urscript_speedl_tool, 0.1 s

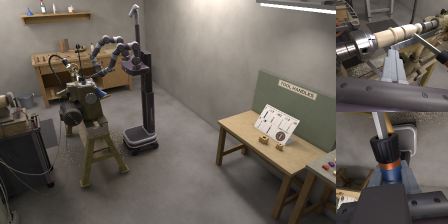R -869 1058 2834, 27 95 -17, -44 28 85, 35. L -857 993 2621, -91 38 14, 15 1 99, 0. Base. Camera 1524, 0 49 87, 100 0 0

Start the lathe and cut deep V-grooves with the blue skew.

speedl(in_tool([0.017, -0.001, -0.004, 0.00, 0.00, 0.00]), a=5) # right
rq_move(255) # right
speedl(in_tool([0.000, 0.000, 0.000, 0.00, 0.00, 0.00]), a=5) # left
rq_move(255) # left
set_base([0.000, 0.000, 0.00])
